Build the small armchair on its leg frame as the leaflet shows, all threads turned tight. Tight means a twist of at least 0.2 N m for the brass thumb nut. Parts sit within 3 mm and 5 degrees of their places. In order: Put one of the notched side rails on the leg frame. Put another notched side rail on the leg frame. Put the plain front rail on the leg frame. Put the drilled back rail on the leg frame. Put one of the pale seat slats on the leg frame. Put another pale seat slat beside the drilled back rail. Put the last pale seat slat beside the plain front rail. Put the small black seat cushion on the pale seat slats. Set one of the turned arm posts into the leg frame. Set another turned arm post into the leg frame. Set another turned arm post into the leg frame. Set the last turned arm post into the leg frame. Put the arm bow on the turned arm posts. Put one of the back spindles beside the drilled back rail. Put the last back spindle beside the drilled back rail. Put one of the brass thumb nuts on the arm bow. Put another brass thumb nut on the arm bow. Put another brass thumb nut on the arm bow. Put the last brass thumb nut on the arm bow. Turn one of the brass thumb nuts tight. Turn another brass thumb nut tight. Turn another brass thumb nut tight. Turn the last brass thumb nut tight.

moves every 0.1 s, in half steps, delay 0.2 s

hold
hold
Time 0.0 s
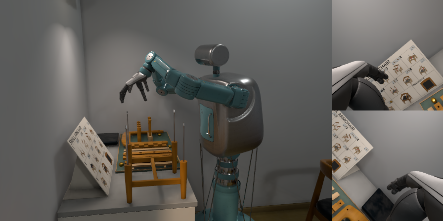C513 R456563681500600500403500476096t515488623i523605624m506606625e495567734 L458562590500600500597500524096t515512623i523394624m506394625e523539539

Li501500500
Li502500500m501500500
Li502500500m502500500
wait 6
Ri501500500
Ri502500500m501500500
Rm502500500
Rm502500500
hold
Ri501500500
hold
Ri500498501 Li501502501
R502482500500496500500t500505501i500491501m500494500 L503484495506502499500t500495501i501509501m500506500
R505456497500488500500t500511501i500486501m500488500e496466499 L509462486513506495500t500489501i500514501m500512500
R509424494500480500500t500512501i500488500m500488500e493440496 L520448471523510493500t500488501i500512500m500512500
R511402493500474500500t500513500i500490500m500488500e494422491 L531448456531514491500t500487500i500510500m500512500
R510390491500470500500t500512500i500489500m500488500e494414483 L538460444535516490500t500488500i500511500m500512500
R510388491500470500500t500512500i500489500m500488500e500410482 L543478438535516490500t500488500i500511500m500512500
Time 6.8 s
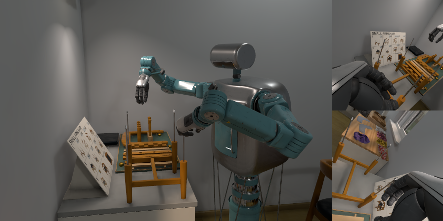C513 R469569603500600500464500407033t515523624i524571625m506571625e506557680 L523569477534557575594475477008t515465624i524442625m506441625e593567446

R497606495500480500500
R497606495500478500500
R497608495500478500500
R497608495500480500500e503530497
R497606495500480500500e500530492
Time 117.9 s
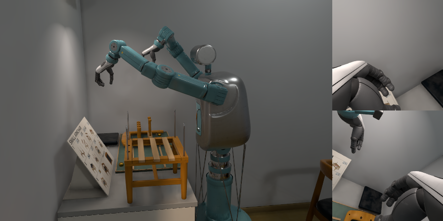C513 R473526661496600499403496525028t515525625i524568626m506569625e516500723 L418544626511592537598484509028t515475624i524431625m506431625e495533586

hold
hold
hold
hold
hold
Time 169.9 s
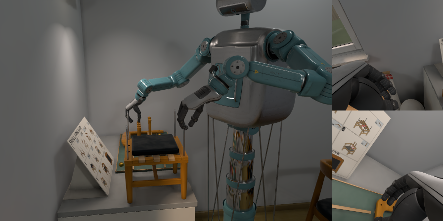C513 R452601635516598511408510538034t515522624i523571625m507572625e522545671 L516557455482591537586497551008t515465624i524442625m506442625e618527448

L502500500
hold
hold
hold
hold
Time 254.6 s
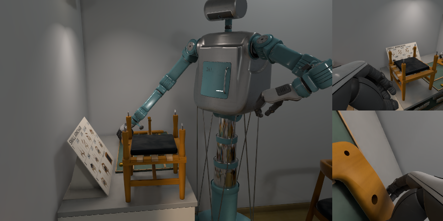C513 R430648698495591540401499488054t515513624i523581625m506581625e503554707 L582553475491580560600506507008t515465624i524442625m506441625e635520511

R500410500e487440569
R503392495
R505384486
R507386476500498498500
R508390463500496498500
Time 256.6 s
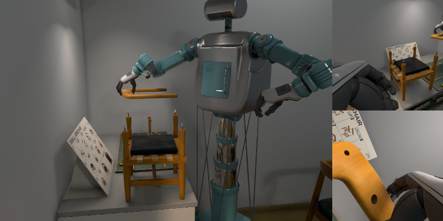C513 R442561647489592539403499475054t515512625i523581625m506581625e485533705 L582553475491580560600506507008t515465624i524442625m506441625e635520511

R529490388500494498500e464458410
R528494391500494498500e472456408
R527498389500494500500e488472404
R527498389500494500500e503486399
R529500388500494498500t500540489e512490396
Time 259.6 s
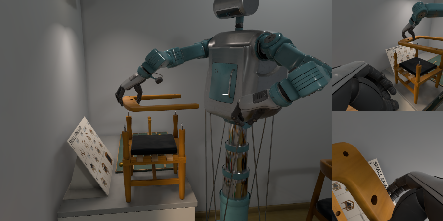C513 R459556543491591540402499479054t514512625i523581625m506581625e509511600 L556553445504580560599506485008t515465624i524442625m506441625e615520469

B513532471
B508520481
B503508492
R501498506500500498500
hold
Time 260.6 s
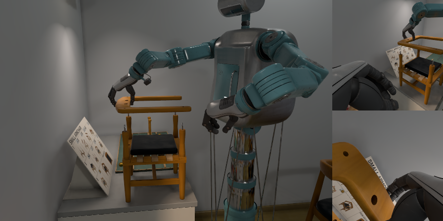C513 R453556540496591540400500492054t514512625i524581625m506581625e511511588 L536553429512580559596506472008t515465624i524442625m506441625e598520445

R500522500500502498500
R500544500e507510494
R500552500500502498500e509514494
R500546502500502498500e510514491
R502530501
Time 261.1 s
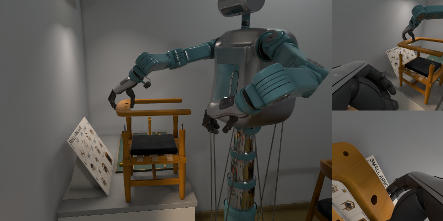C513 R453561539497591540400500493054t514512625i524581625m506581625e512512588 L536553429512580559596506472008t515465624i524442625m506441625e598520445

hold
hold
hold
R498502500499500496500
R498506500
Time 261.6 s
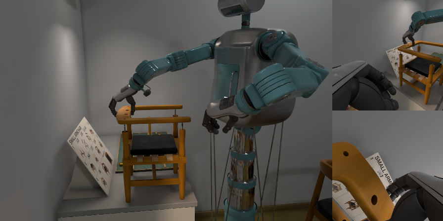C513 R453567540498592540400500494054t514512625i524581625m506581625e513514586 L536553429512580559596506472008t515465624i524442625m506441625e598520445

R498508499501500496500
R500508500
R500506500
R500508500
R500508500500500500500
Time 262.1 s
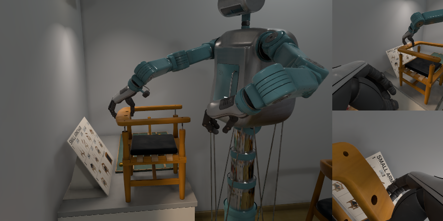C513 R452569540500591540400503494054t514512625i524581625m506581625e515514584 L536553429512580559596506472008t515465624i524442625m506441625e598520445

R502508500
hold
R500500500500500500500
R500498500
hold
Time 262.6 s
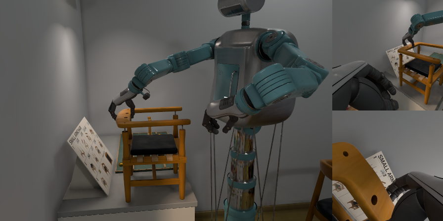C513 R452571540499591540400502494054t514512625i524581625m506581625e515515584 L536553429512580559596506472008t515465624i524442625m506441625e598520445

Rt504540488
R502506501
R502516501500502500500
R502524501500502502500
R502524500
R502518500
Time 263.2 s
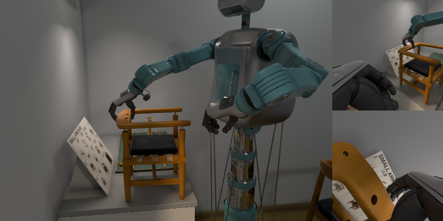C513 R453573540499592540400501494054t514512624i524581625m506581625e515516584 L536553429512580559596506472008t515465624i524442625m506441625e598520445

hold
R500504502
R500504502
hold
R500500500
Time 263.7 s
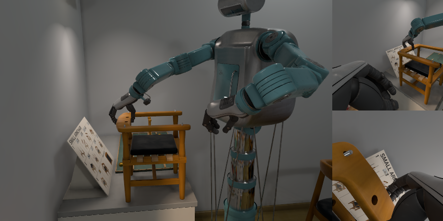C513 R452576540498591540400500494054t514512624i524581625m506581625e517517583 L536553429512580559596506472008t515465624i524442625m506441625e598520445

hold
hold
R500500500
hold
hold
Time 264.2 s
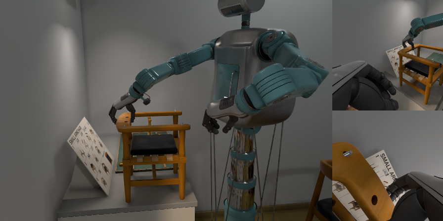C513 R452576540498591540400500494054t514512624i524581625m506581625e517517582 L536553429512580559596506472008t515465624i524442625m506441625e598520445

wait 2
Rt505539490i498480496m499481495
R500500500500500500500t502519497i499490499m500491498
Rt500500499i500500501m501500500
Rt500499500i500501500m500501500
Rt500499500i500502500m500502500
Rt500499500i500502499m500502500
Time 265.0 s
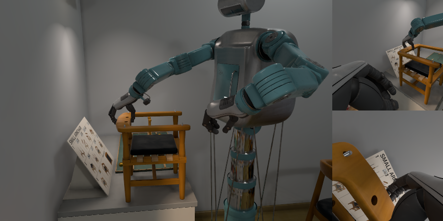C513 R452576540497591540400500494057t514510624i523582626m507582625e517517582 L536553429512580559596506472008t515465624i524442625m506441625e598520445

Rt500498500i500503500m500503500
Rt501492500i500508500m500507500
Rt501495500i500506500m500505500
Rt501498500i500502500m500502500
Ri500498500m500499500
Rt500502500
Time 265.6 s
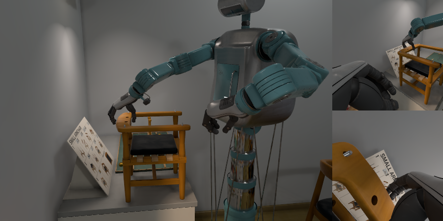C513 R452576540498591540400500494070t514504624i524589625m507589625e517517582 L536553429512580559596506472008t515465624i524442625m506441625e598520445

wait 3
R502486501
R502462501t500502500
R500434510498502500500t500507500i500494500m500494500
R502416524498506500500t500512500i500488500m500488500e452462550
R504432552499512502500t500512500i500488500m500488500e445462571
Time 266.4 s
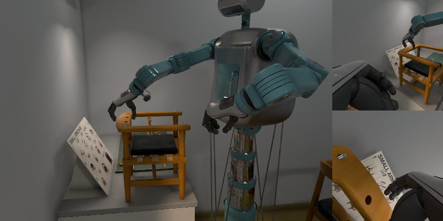C513 R453571540498591540400500494066t515506624i523587625m507588625e515516585 L536553429512580559596506472008t515465624i524442625m506441625e598520445

R507472583500518502500t500511500i500488500m500488500e447478591
R510508602498524500500t500508500i500495500m500494500
R509526607498526500500t500502500i500496500m500495500
R509534607498528500500t500502500
R511536606498528500500t500502499i500497499m500497499
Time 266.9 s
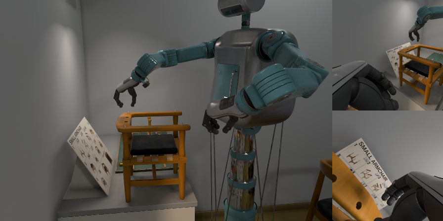C513 R454561558501592538400498508035t515522624i523572625m506572626e502511605 L536553429512580559596507472008t515465624i524442625m506441625e598520445

R511534606498528500500t501512498i500493499m500493498
R508532605499528502500t500501500i500499500m500499500e497518585
R508532605499528502500t501507499i500497499m500497499e501514582
R508532605499528502500t500495501i500503501m500504501
R510534604496528501500
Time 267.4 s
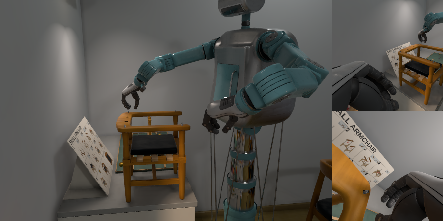C513 R457570586508593535406496533024t515528623i524567625m506567625e498518628 L536553429512580559596507472008t515465624i524442625m506441625e598520445

R510532604496528501500
R509532607499528502500
R508532605499528502500e521506573
R510532604499528502500
R510532604497528503500
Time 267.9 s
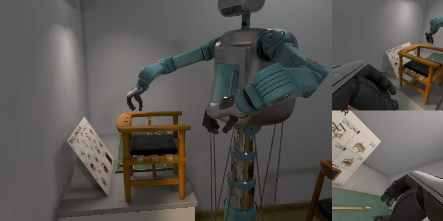C513 R460579613515595529417496556030t515524624i524569626m507570625e502523650 L536553429512580559596507472008t515465624i524442625m506441625e598520445

R510532604497528503500
R509534607499528502500
R508532605499528502500
R510532604497528503500e533492554
R510532604497528503500e532488550
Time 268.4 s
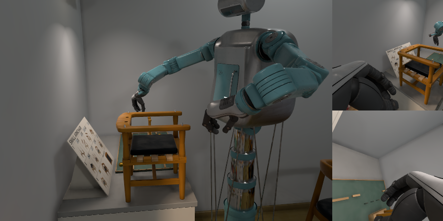C513 R462587641519596522434496575031t515524624i524569626m507570625e510524668 L536553429512580559596507472008t515465624i524442625m506441625e598520445

R511532606497528503500
R510532604497526503500
R510532604497526503500
R510532604499526502500
R510532604499526502500
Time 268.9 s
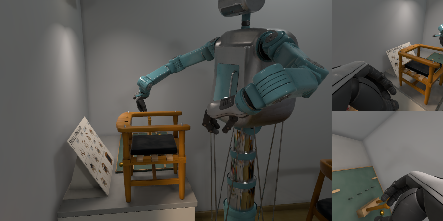C513 R465596668521597514454497589031t515524624i524569626m507570625e518522680 L536553429512580559596506472008t515465624i524442625m506441625e598520445

R510530604497526503500
R511532606497526503500
R510532604499526504500
R510532604499524504500
R509528592499522502500
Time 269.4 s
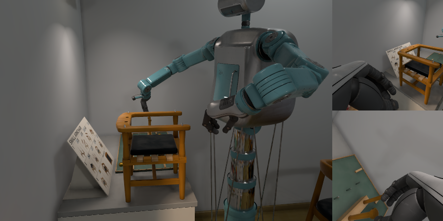C513 R467603693522597507475499597031t515524624i524569626m507570625e524522686 L536553429512580559596506472008t515465624i524442625m506441625e598520445

R507522574499516502500
R505514546500510502500
hold
R500500502
R500498500500500500500
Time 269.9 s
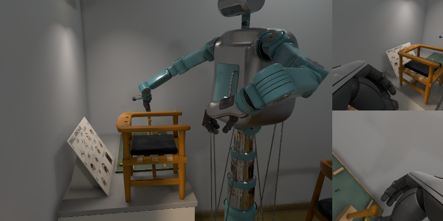C513 R470610714521598502493500600031t515524624i524569626m507570625e525525685 L536553429512580559596506472008t515465624i524442625m506441625e598520445

hold
R500500500
R500504500
R498514500
R498524499
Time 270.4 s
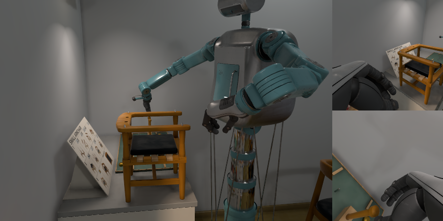C513 R470610714521598501493500600031t515524624i524569626m507570625e525525685 L536553429512580559596506472008t515465624i524442625m506441625e598520445

R498528499
R500524500
R500514500
hold
hold
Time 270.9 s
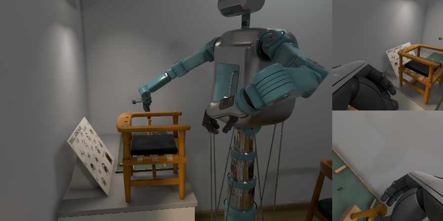C513 R469616714521598501493500600031t515524624i524569626m507570625e523529682 L536553429512580559596506472008t515465624i524442625m506441625e598520445

Rt500503500i500495500m500497500
Rt500505500i500494500m500495500
Ri500493499m500495500
Rt500504500i500493499m500495500
Rt500503500i500494500m500495500
Rt500504500m500495500
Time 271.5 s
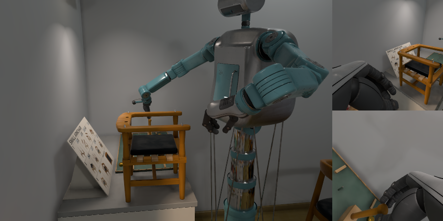C513 R469616714521598502493500600020t516528624i524562625m506565625e523529681 L536553429512580559596506472008t515465624i524442625m506441625e598520445

Rt500499500i500501500m500495500
Rt500503499i500498499m500499499
Rt500509498i499495498m500497498
Rt501511497
hold
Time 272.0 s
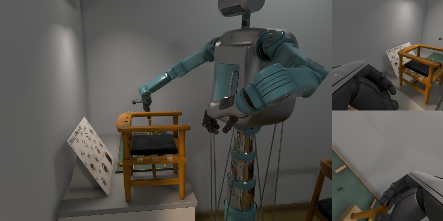C513 R469616714521598502493500600017t515528624i524559625m507561626e523529681 L536553429512580559596506472008t515465624i524442625m506441625e598520445

Ri499495499m499496499
Rm499495498
hold
hold
R500472500t501510498i499494498
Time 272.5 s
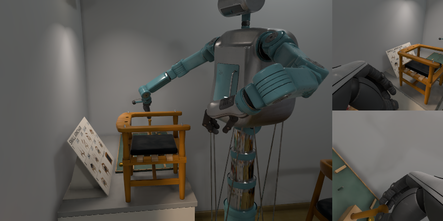C513 R469616714521598502493500600015t515530624i524559626m506561625e523529681 L536553429512580559596506472008t515465624i524442625m506441625e598520445

R500440500
R500408502
R500392500t501511497m500495498
R500384500t501512497i499493498m500494498
R499386494t501513496
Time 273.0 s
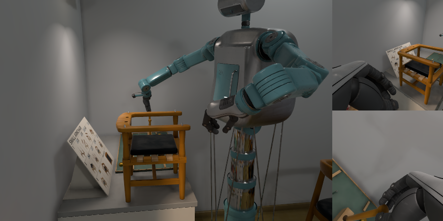C513 R469602714520598502493500600014t515530624i524558625m506561625e526523687 L536553429512580559596506472008t515465624i524442625m506441625e598520445

R494388485500498498500
R489392472500494498500m500494497
R483398455500490500500e499466506
R477408438500488500500
R472422424500486498500
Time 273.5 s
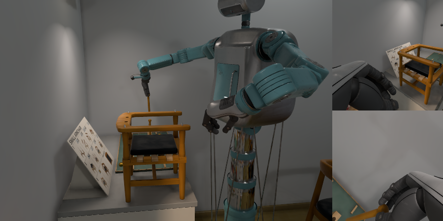C513 R468572710520598502490500599013t515531624i524558626m506561625e531510695 L536553429512580559596506472008t515465624i524442625m506441625e598520445

R469436413500484498500
R465446403500482498500
R464452400500480500500
R464456400498480500500
R464456400498480500500e451482456
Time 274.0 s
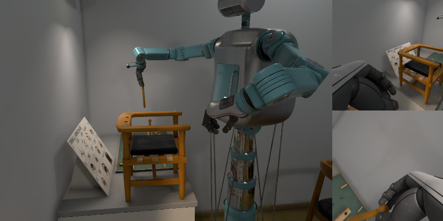C513 R460554688520598505475500597013t515531624i524558626m506561625e525507691 L536553429512580559596506472008t515465624i524442625m506441625e598520445

R464456400500480500500e450464452
R464454400500482500500e448456445
R466456399500482498500e451458440
R466456399500480500500e454458437
R468458399500480500500e457466432
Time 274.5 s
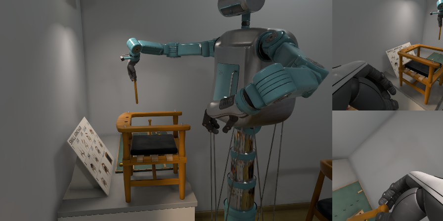C513 R450542662519598509459500591013t515531624i524558626m506561625e512502679 L536553429512580559596506472008t515465624i524442625m506441625e598520445

R469458396498480500500e463464431
R475462393498480500500e468454427 Le500494500
R481466392498480500500e477448427
R488472390500480500500e482446422
R494476386500478500500e487444419
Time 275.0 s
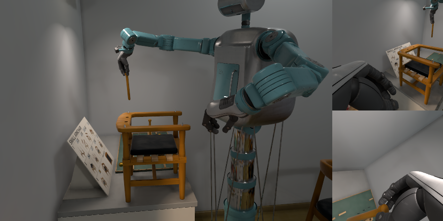C513 R443531634517598512443500582013t515531624i524558626m506561625e502491661 L536553429512580559596506472008t515465624i524442625m506441625e598519445

R500480385500478502500e491456420
R508486387499480502500e492472422
R516492387498480500500e496478423
R518494387500480500500e502482421
R522498386500480500500t501511497i498493497e504490421
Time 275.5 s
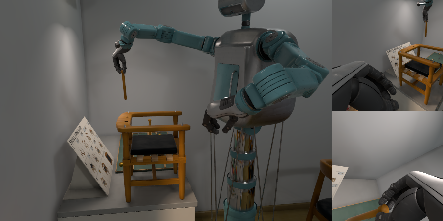C513 R443526605514598515429500570013t515531624i524558626m506561625e499479640 L536553429512580559596506472008t515465624i524442625m506441625e598520444

R524500385500480500500
R525500387498480500500
R525500387498480500500
R525500387500482500500
R525502389500482500500
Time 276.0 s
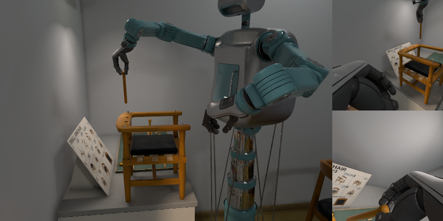C513 R449526575511598517417500556013t515531624i524557625m506561625e500477619 L536553429512580559596506472008t515465624i524442625m506441625e598520444

R522518409500484500500
R515534435500488500500e516534447
R506542466e505538470
R501538487498498500500
R500522498
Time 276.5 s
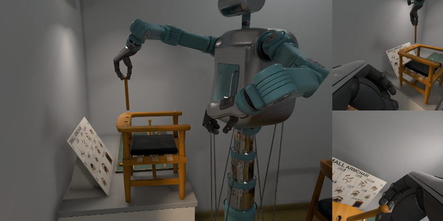C513 R454530552510598519410500544014t515531624i524557625m506561625e506483598 L536553429512580559596506472008t515465624i524442625m506441625e598520444

R500508500
hold
R500500500
hold
R500504500498500500500
R503508497495500503500
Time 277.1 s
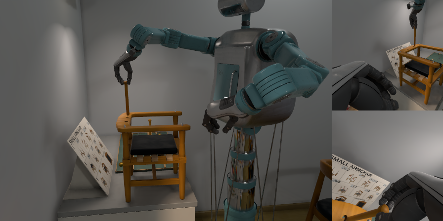C513 R454534551509598518410500544014t515531624i524557625m506561625e506487597 L536553429512580559596506472008t515465624i524442625m506441625e598520444

R503508497493500504500
hold
hold
R500500498
hold
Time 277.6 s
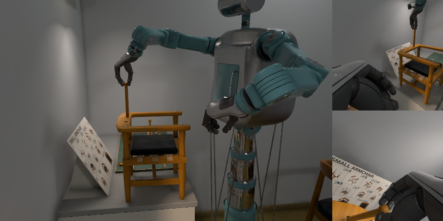C513 R454536551507599515410500544014t515531624i524557625m506561625e504487599 L536553429512580559596506472008t515465624i524442625m506441625e598520444

hold
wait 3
R500502500
R498504500
R498508500
R500510500
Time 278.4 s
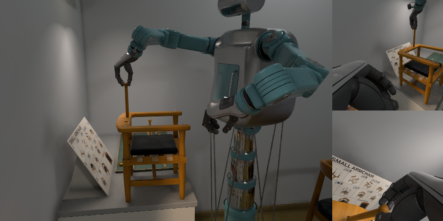C513 R454536550507599515410500544014t515531624i524557625m506561625e504487599 L536553429512580559596506472008t515465624i524442625m506441625e598520444

R500508500
R500504502
hold
hold
R500500500
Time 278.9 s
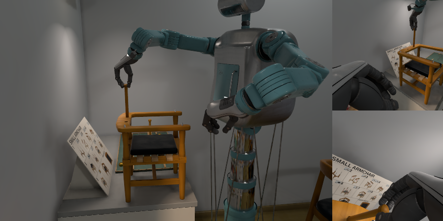C513 R454538550507599515410500544014t515531624i524557625m506561625e504488599 L536553429512580559596506472008t515465624i524442625m506441625e598520444

hold
R500504498
R500514498
R501524498
R502530500502500500500
R502536500
R500542500e497538503
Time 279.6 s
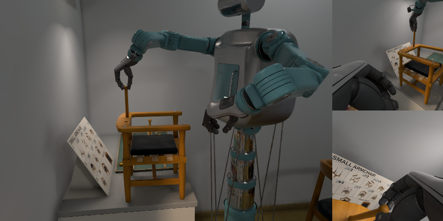C513 R454540550507599515410500544014t515531624i524557625m506561625e504490599 L536553429512580559596506472008t515465624i524442625m506441625e598520444

R500546498
R500548500
R500546500
R500548500
R500548500e504536499
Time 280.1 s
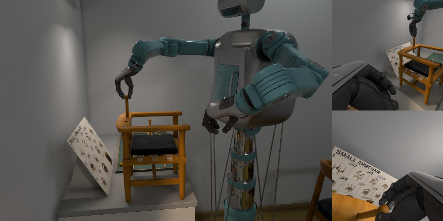C513 R454551550508598516410500544014t515531624i524557625m506561625e503498599 L536553429512580559596506472008t515465624i524442625m506441625e598520444

R500548500e504538501
R500546500
R500546500
R500534500t500512496m501495498
hold
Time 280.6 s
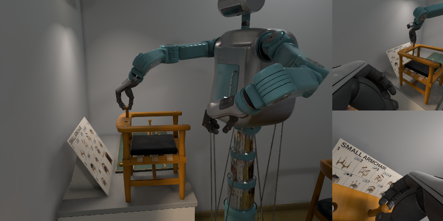C513 R454564550508599515410500544014t515531624i524557625m506561625e504506598 L536553429512580559596506472008t515465624i524442625m506441625e598520444

hold
hold
R500508500
R500516500
R502518500
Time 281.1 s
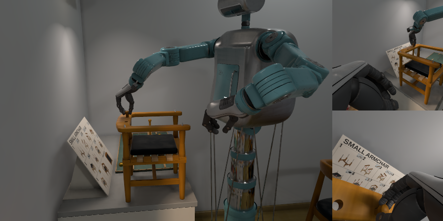C513 R454568550508599515410500544014t515531624i524557625m507561625e505509597 L536553429512580559596506472008t515465624i524442625m506441625e598520444

R500516500
R500510500
R502508500500500498500t502513497
hold
hold
